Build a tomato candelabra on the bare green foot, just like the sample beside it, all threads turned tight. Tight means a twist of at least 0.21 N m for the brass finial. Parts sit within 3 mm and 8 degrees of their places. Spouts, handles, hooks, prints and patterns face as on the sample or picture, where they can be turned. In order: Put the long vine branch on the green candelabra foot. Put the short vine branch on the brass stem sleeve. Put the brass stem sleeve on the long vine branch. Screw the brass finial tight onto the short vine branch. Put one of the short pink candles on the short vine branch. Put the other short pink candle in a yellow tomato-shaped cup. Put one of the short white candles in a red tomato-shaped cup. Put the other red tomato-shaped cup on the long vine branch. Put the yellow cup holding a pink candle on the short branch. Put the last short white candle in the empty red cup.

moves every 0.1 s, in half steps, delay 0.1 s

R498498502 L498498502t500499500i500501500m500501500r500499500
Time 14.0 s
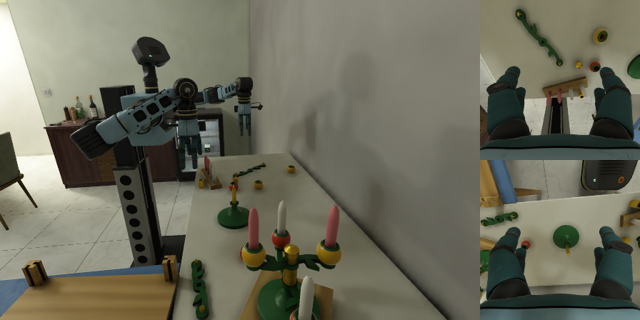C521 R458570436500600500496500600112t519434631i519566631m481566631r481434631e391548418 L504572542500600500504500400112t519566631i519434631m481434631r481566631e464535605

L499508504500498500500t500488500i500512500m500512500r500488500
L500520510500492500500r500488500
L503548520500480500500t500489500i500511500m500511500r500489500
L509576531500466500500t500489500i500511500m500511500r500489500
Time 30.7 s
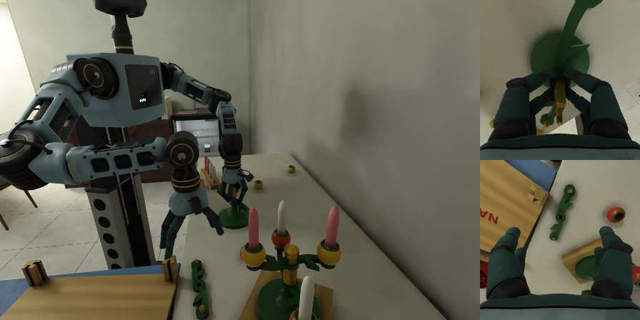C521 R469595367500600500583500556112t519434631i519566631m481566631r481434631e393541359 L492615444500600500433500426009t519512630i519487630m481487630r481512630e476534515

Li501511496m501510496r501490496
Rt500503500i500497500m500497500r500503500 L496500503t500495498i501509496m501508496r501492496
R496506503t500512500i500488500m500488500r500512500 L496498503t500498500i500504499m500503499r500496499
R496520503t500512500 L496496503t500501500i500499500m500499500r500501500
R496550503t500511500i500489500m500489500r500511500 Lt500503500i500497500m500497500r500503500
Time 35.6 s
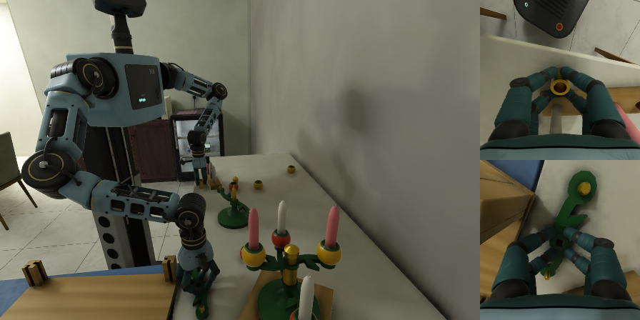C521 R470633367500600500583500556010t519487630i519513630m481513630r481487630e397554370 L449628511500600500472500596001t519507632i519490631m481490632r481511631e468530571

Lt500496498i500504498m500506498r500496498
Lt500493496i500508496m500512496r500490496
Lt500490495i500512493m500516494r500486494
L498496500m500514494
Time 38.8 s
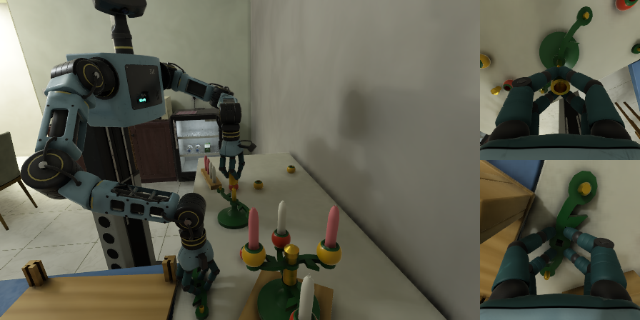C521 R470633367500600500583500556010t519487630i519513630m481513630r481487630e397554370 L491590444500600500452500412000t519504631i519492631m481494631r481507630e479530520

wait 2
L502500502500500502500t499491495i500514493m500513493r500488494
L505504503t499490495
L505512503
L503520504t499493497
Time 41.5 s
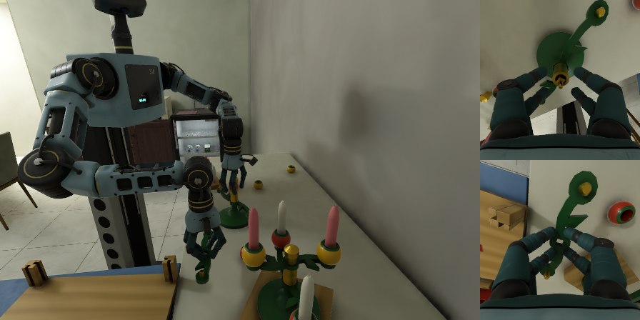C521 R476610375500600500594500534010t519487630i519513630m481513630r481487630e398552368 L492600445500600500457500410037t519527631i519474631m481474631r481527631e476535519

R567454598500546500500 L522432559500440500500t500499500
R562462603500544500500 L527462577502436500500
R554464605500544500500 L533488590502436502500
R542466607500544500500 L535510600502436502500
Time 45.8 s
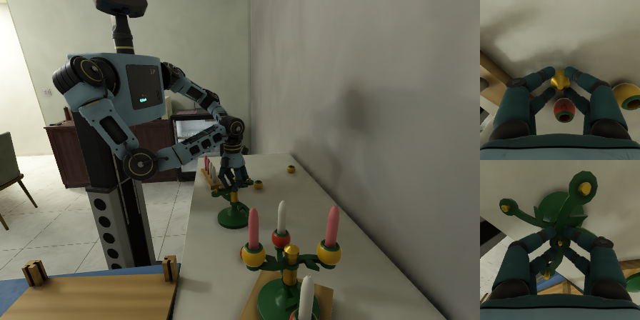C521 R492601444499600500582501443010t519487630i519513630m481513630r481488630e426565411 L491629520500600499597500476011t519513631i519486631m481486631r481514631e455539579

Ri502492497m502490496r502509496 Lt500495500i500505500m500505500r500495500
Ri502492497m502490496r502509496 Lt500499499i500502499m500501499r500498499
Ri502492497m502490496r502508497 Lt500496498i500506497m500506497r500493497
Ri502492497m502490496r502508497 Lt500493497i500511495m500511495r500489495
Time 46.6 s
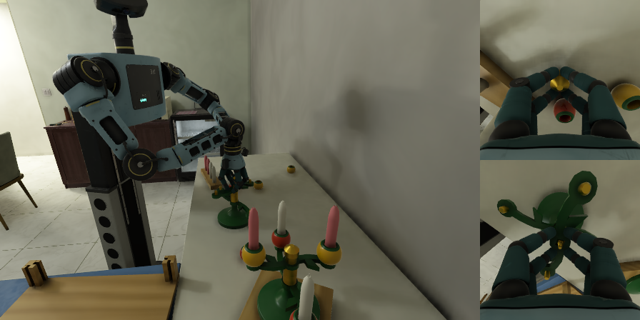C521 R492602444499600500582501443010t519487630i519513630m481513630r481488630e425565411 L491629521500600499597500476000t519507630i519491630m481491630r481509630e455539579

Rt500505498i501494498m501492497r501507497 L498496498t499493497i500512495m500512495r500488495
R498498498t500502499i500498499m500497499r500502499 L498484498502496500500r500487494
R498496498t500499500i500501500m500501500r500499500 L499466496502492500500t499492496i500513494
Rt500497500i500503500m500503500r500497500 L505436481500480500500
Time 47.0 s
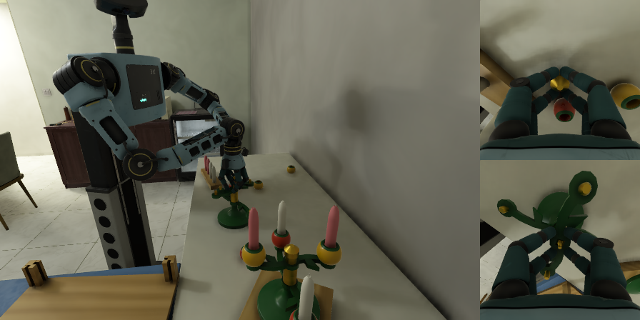C521 R492602444499600500582501443011t519487630i519513630m481514630r481487630e425565411 L491627521500600499597500477000t519507630i519491630m481491630r481508630e455539579

R496494499t500495500i500505500m500505500r500495500 L512414464500468500500m500512494
R496484499t500491500i500509500m500509500r500490500 L524408435500458500500
R496470499500498500500i500510501m500508501r500489501 L532414414500454500500
R488450502500486500500t500496501i500507501m500505501r500490501 L540428396500452500500
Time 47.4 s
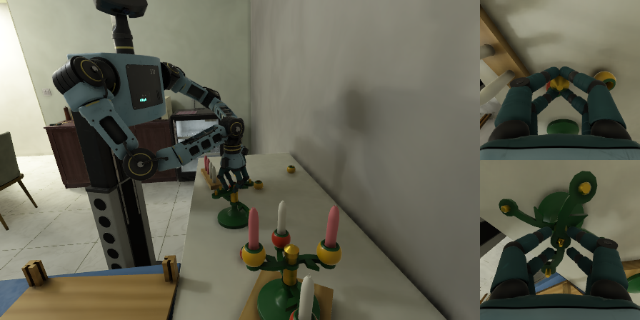C521 R491601444499600500582501443024t519479630i519520630m481520630r481481630e425565411 L494614514500600499600500496000t519507630i519491630m481491630r481508630e457537579

R479436508500472500500i500502501r500497501e520484472 L541440390500452500500
R456448517500458500500r500501500e515484455 L534448389500452500500
R435472525500452500500i500499500e503488447 L525452391500450500500
R418502532500450502500e489492447 L514454390500450500500
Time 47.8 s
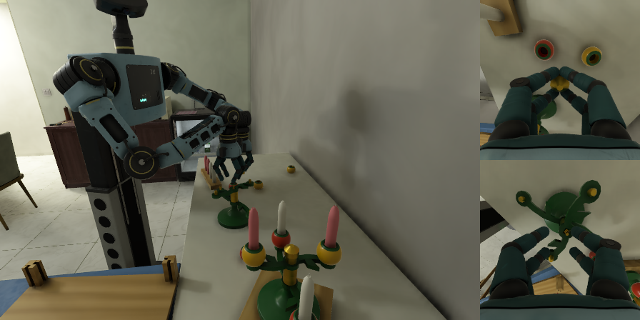C521 R487592446500600500591500458030t519477631i519523631m481523631r481476631e428563407 L501604495500600500597500525000t519507630i519491630m481491630r481508630e466540565

R410522533500448502500e485492444 L505456392500450500500
R411536525500448502500e486486437 L495456393500450498500
R411542515502448502500e485484434 L486454393500450498500
R411546498502448502500e473486435 L474454389500450498500
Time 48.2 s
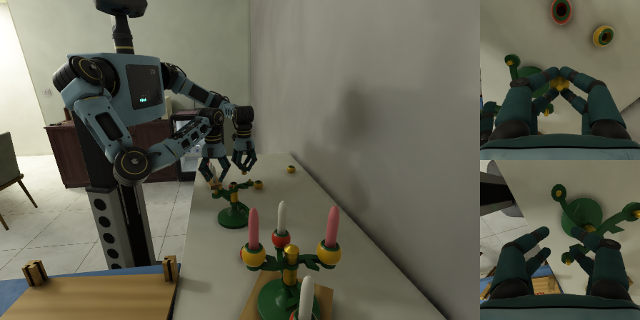C521 R473595452501600499599499487030t519477631i519523631m481523631r481477631e425562397 L502596476500600500585500553000t519507630i519491630m481491630r481508630e472542549

R409548487503448504500e459492438 L465454386500452500500
R404550469500450502500 L457458384500454500500
R402552457500452502500 L453468386498456500500
R404550447500458502500 L460486403498458498500
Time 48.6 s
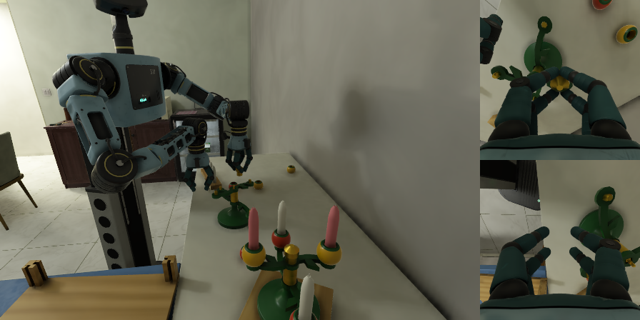C521 R458603449500600500598500518030t519477631i519523631m481523631r481477631e419560386 L496589457500600501567500575000t519507630i519491630m481491630r481508630e474542531

R414544445500464502500 L470506430498462498500
R434534454500474502500 L482516462500474500500
R454524469500482502500 L491516485500484500500
R475512486 L498510498
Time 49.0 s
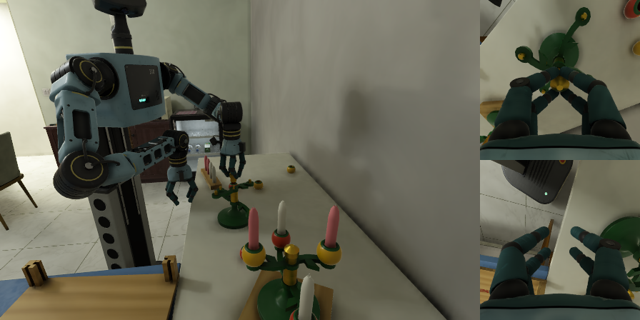C521 R444611440500600500593500538030t519477631i519523631m481523631r481477631e407556374 L491590445500600501550500587000t519507630i519491630m481491630r481508630e472543519

hold
R496500501 L498502502
hold
hold
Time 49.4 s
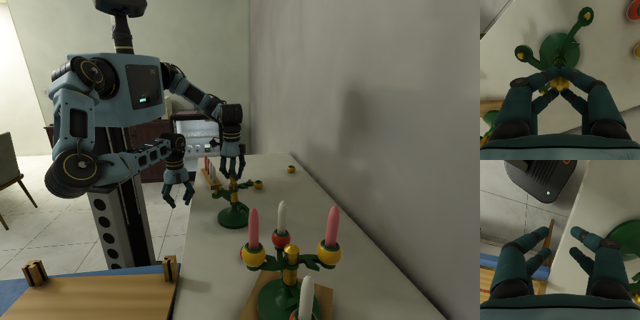C521 R442612438499600500592501540030t519477631i519523631m481523631r481477631e405555372 L492591445500600500548500588000t519507630i519491630m481491630r481508630e471543518

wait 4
R501500504 L499498504
R501500506 L499498506
hold
hold
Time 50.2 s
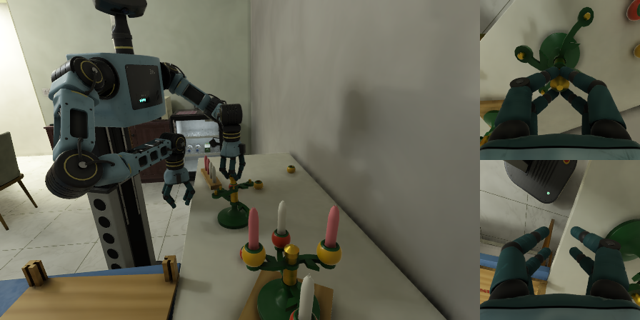C521 R442612439499600500592501540030t519477631i519523631m481523631r481477631e405555372 L492591445500600500548500588000t519507630i519491630m481491630r481508630e471543518

hold
hold
L504490510
L511482518
L531490543
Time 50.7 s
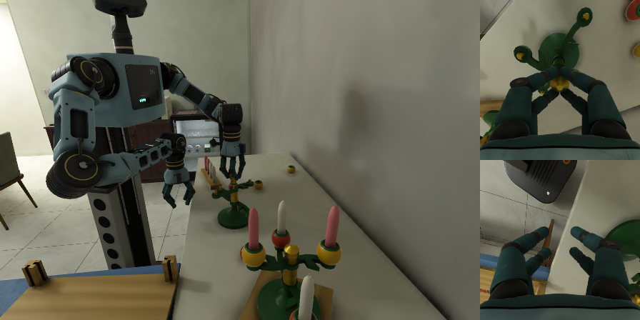C521 R442612439499600500592501540030t519477631i519523631m481523631r481477631e405555372 L492590445500600500548500588000t519507630i519491630m481491630r481508630e471543519

L549506567
L557524576
L552532570
L534528547500498500500
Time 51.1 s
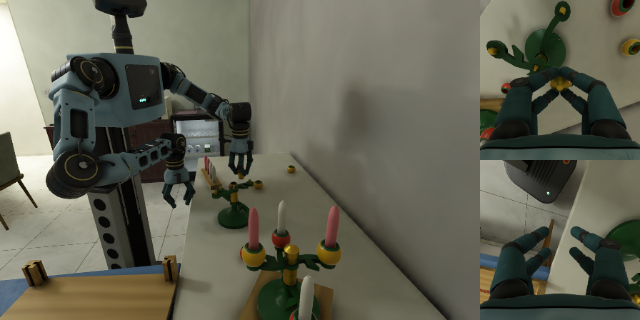C521 R442612439499600500592501540030t519477631i519523631m481523631r481477631e405555372 L500592456500600500548500588000t519507630i519491630m481491630r481508630e473543526

L518522525
L506512509
hold
L500500498
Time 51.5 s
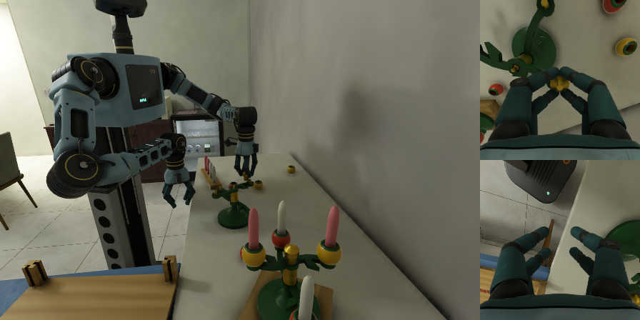C521 R442612439499600500592501540030t519477631i519523631m481523631r481477631e405555372 L504595460500600500548500588000t519507630i519491630m481491630r481508630e473543530

L501500496
L503498493
L503498495
L501498496
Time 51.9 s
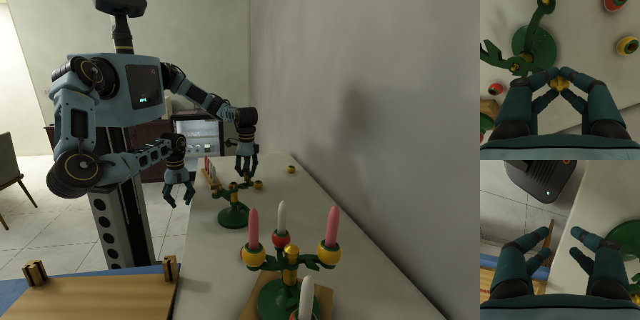C521 R442612439499600500592501540030t519477631i519523631m481523631r481477631e405555372 L504596459500600500548500588000t519507630i519491630m481491630r481508630e473543529

hold
hold
hold
L498484502
L493468497
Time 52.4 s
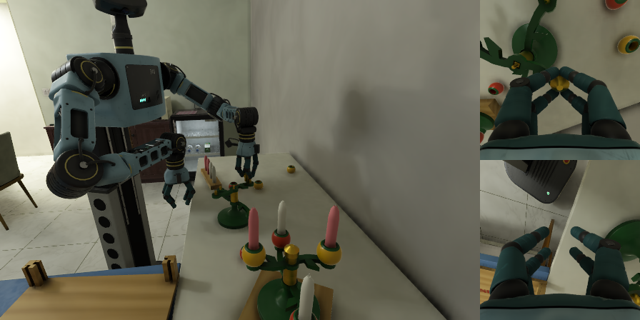C521 R442612439499600500592501540030t519477631i519523631m481523631r481477631e405555372 L505596459500600500548500588000t519507630i519491630m481491630r481508630e473543528

L471460474
L447462448
L432478430500502500500
L432494432
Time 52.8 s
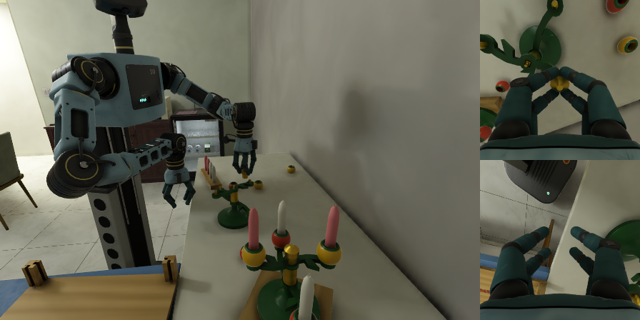C521 R442612439499600500592501540030t519477631i519523631m481523631r481477631e405555372 L501590455500600500548500588000t519507630i519491630m481491630r481508630e474542526

L451508451
L471512474
L489510492
hold
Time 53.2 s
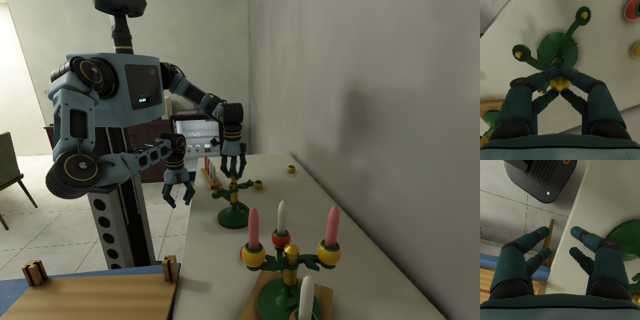C521 R442612439499600500592501540030t519477631i519523631m481523631r481477631e405555372 L492591445500600500548500588000t519507630i519491630m481491630r481508630e472543519

L498502502
hold
hold
hold
L503488508
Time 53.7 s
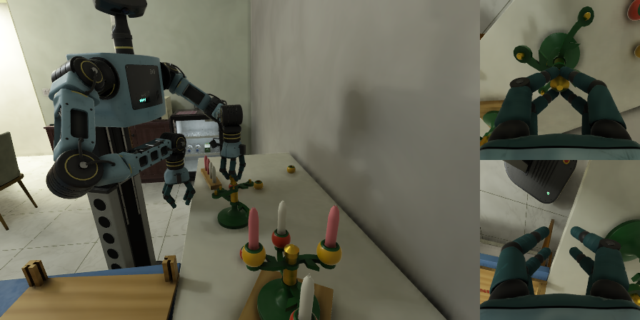C521 R442612439499600500592501540030t519477631i519523631m481523631r481477631e405555372 L492591445500600500548500588000t519507630i519491630m481491630r481508630e472543518

L511480518
L531488543
L549504567
L557522576
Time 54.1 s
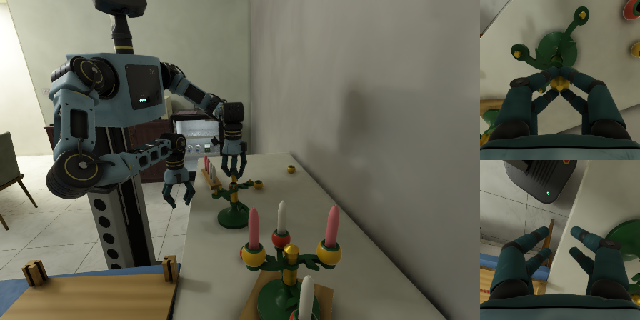C521 R442612439499600500592501540030t519477631i519523631m481523631r481477631e405555372 L494589447500600500548500588000t519507630i519491630m481491630r481508630e472542521

L552528569
L534526547
L518520525
L506512509
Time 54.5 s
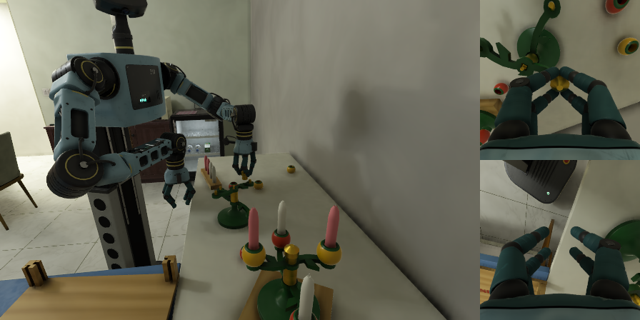C521 R442612439499600500592501540030t519477631i519523631m481523631r481477631e405555372 L503594459500600500548500588000t519507630i519491630m481491630r481508630e474543529

L500506502
L500502498
L502500498
L503498495
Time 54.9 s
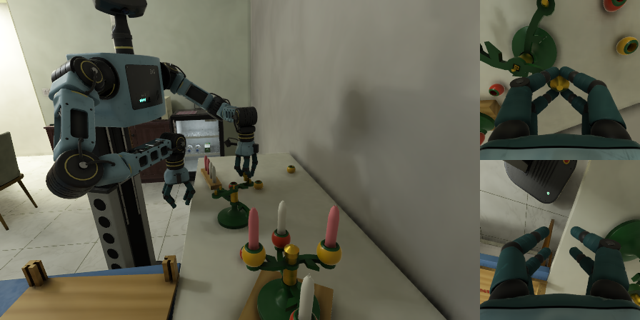C521 R442612439499600500592501540030t519477631i519523631m481523631r481477631e405555372 L504596460500600500548500588000t519507630i519491630m481491630r481508630e473543530

L503498493
hold
hold
hold
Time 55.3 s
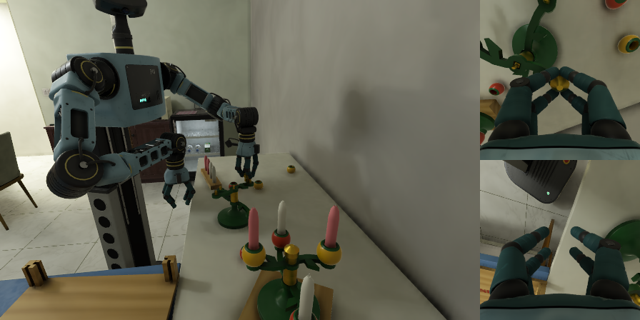C521 R442612439499600500592501540030t519477631i519523631m481523631r481477631e405555372 L505596458500600500548500588000t519507630i519491630m481491630r481508630e474543528

hold
L498482502
L493468497
L471460474
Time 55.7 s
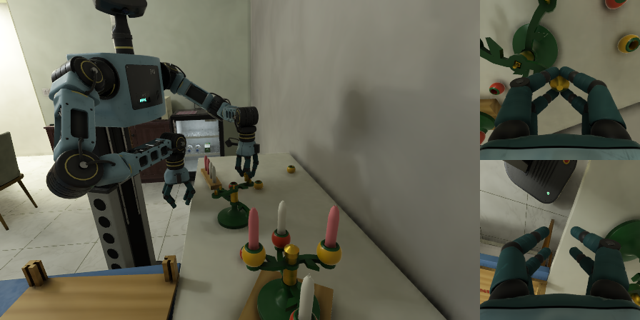C521 R442612439499600500592501540030t519477631i519523631m481523631r481477631e405555372 L505594458500600500548500588000t519507630i519491630m481491630r481508630e474543528

L447464448
L430480430
L432496432
L449508452
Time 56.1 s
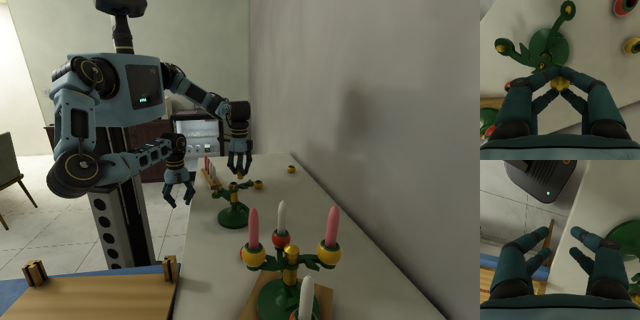C521 R442612439499600500592501540030t519477631i519523631m481523631r481477631e405555372 L497589450500600500548500588000t519507630i519491630m481491630r481508630e474542524

L471512474
L489510492
hold
hold
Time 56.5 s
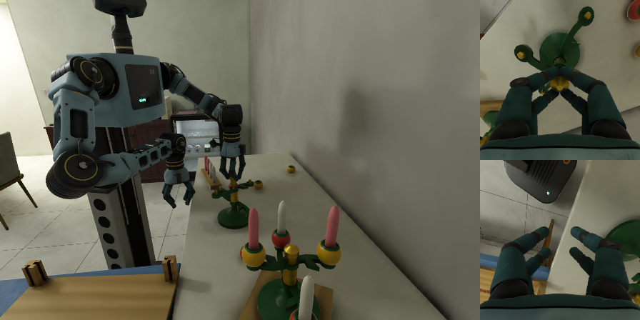C521 R442612439499600500592501540030t519477631i519523631m481523631r481477631e405555372 L492591445500600500548500588000t519507630i519491630m481491630r481508630e472543518

hold
L498500500
L498504500498498500500
L498508500
L498512502
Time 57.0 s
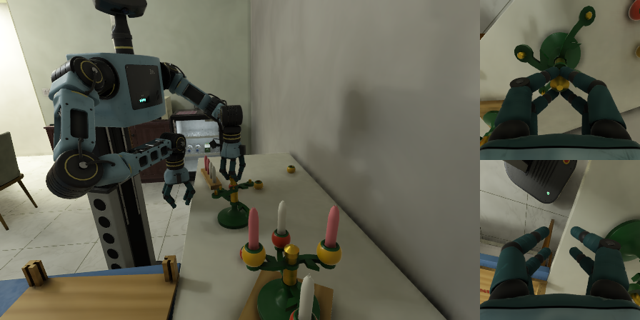C521 R442612439499600500592501540030t519477631i519523631m481523631r481477631e405555372 L492592444500600500548500588000t519507630i519491630m481491630r481508630e472543518

L498514502
L498516502
L498516502
L498514502500506500500
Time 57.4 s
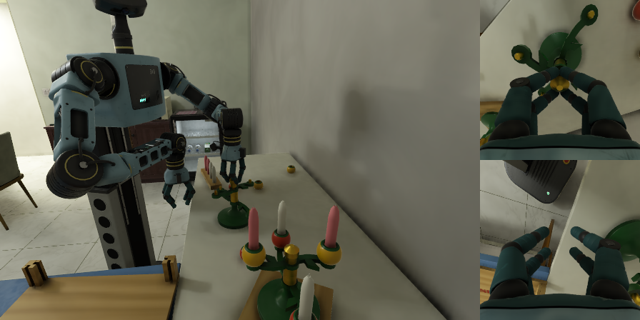C521 R442612439499600500592501540030t519477631i519523631m481523631r481477631e405555372 L492595444500600499547501588000t519507630i519491630m481492630r481508630e471544518

L498508502500530500500
L498504500500560500500
L498504500500596500500
L498504500500624498500
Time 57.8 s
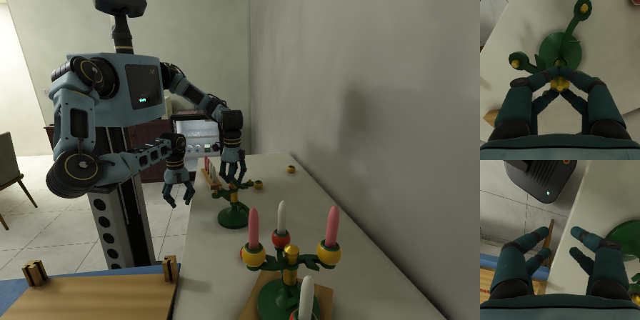C521 R442612439499600500592501540030t519477631i519523631m481523631r481477631e405555372 L492596444500600500565501576000t519507630i519492630m481492629r481508630e471543518

L498504500500640498500
L498504500500646498500e512480502
L498504500500648500500
L498504500500648500500
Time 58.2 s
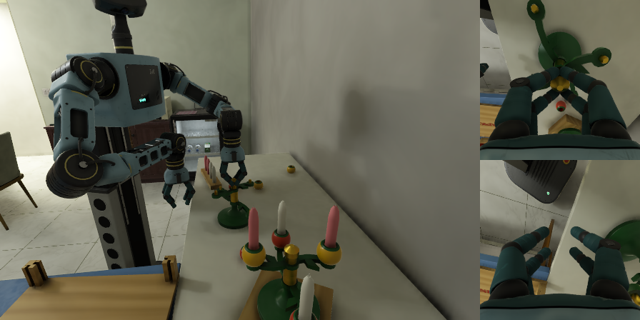C521 R442612439499600500592501540030t519477631i519523631m481523631r481477631e405555372 L492596444500600499600500506000t519507630i519492630m481492629r481508630e474539519

L498504500500648500500
L498504500500648498500
L496504501500648498500
L496504501500650498500
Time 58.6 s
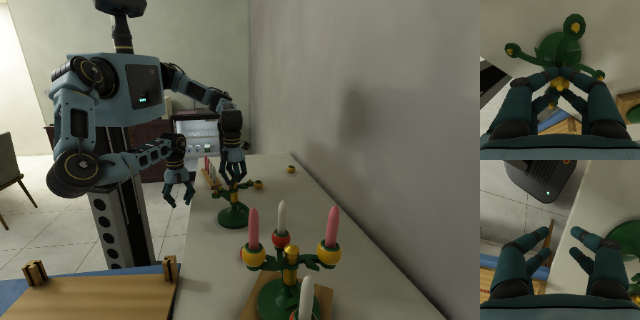C521 R442612439499600500592501540030t519477631i519523631m481523631r481477631e405555372 L492596444500600499568499427000t519507630i519492630m481492629r481508630e476535519

L496504501500650498500
L496504501500648498500
L496504501500648498500
L496504501502648498500
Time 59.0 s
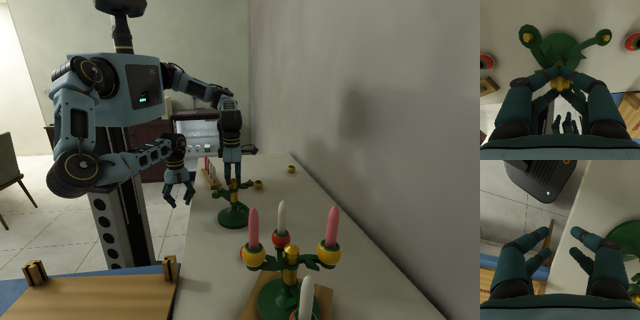C521 R442612439499600500592501540030t519477631i519523631m481523631r481477631e405555372 L492596444501600499487499401000t519507630i519492630m481492629r481508630e478531520

L496504501502648500500e504488497
L496504501500648500500
L496504501500648500500
L496504501500650500500
